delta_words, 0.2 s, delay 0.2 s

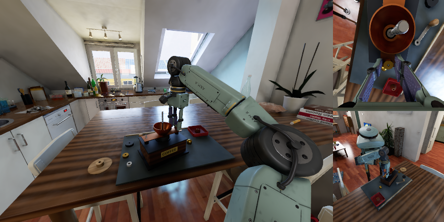R 43 222 458, -2 100 3, -58 -3 82, 32. Base. Head 13 19. Camera 353, 0 32 95, 100 0 0

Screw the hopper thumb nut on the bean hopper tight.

R right 0 cw 17 close 13 B500500500
